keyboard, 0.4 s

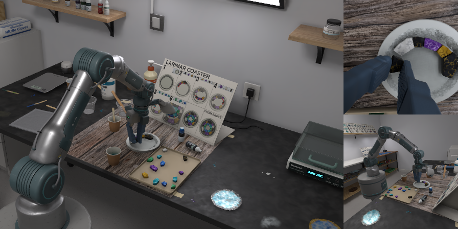R -95 1001 1552, -7 100 -5, 80 8 59, 16. Base. Camera 1034, 3 49 87, 100 -5 0

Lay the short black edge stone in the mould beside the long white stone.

> a1 w1 e1 x3
